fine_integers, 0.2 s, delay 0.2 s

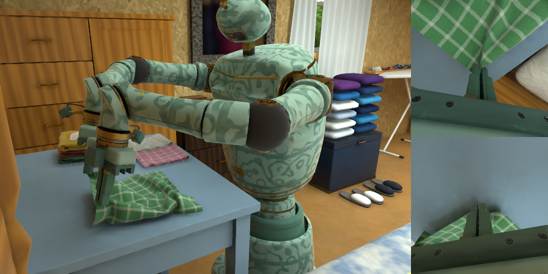R 644 -11 890, 25 -1 -97, -42 -90 -10, 2. L 648 174 890, 26 1 -96, -35 93 -9, 3. Base. Camera 748 785 1204, -48 -83 -30, -86 50 -1
64364,-1147,88954,-29956,6738,-3862,184,64830,17416,88971,-5302,28298,-616,257,0,0,0

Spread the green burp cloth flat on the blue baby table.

67905,-1108,85891,-30558,3914,-4283,0,68406,17382,85852,-2803,28425,-331,406,14,19,0
